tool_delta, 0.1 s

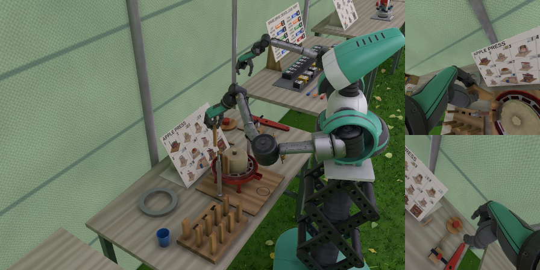R 196 917 1913, 0 100 0, -93 0 36, 27, tips 16 18 124, 15 77 125, 6 43 74, -10 40 66, -21 39 59. L 17 958 1452, 0 100 0, 99 0 -14, 9, tips 15 -35 124, 24 -58 126, 6 -59 125, -10 -42 56, -22 -41 51. Base. Camera 1309, -2 57 82, 100 4 0

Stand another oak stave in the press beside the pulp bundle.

R500500500500500500499t500500500i500500500m500500500r500500500l500500500 L528506525500500495491t502484495i498509497m500506497r500500500l500500500 B500500500
